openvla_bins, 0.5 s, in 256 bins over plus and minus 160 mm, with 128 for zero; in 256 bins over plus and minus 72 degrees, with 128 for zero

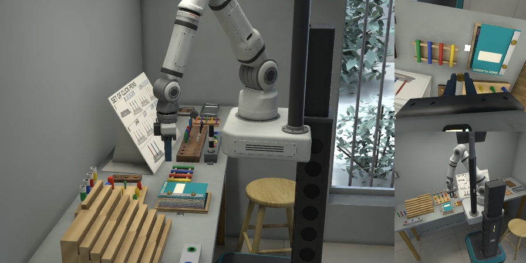R -96 81 1736, 0 95 32, 12 32 -94, 19. Base. Camera 1531, 0 -95 -32

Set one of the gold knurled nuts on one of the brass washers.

141 171 63 128 93 116 33 128 128 128
